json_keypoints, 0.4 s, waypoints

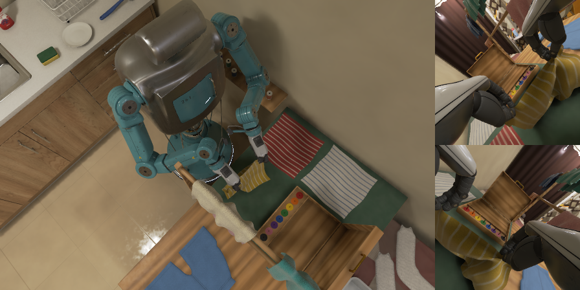R 475 -102 971, 18 0 -98, 98 -2 18, 0, tips 11 47 121, 21 50 124, 5 56 125. L 465 54 970, 18 -3 -98, -97 19 -18, 0, tips 16 -43 122, 22 -56 124, 4 -54 124. Base. Camera 697 -296 2226, -30 19 -94, 66 75 -6
{"right": {"points": [453.1, -102.1, 1088.9, 465.1, -101.9, 969.1, 484.7, -102.3, 972.7], "thumb": [10.5, 46.6, 121.1], "index": [20.8, 50.4, 123.9], "middle": [5.4, 56.3, 125.1]}, "left": {"points": [443.8, 57.8, 1088.0, 455.3, 55.9, 968.1, 474.6, 52.1, 971.7], "thumb": [15.8, -42.9, 122.1], "index": [21.5, -55.8, 124.3], "middle": [4.1, -54.1, 123.6]}, "base": [0.0, 0.0, 0.000]}

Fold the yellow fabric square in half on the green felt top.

{"right": {"points": [459.6, -101.7, 1132.7, 474.2, -101.4, 1013.2, 493.8, -101.7, 1017.3], "thumb": [19.1, 71.7, 106.9], "index": [19.7, 31.9, 113.9], "middle": [5.2, 43.5, 119.0]}, "left": {"points": [450.0, 58.2, 1132.4, 464.1, 56.4, 1012.8, 483.3, 52.5, 1016.8], "thumb": [17.0, -51.1, 118.9], "index": [20.7, -48.1, 121.4], "middle": [4.3, -53.1, 123.6]}}
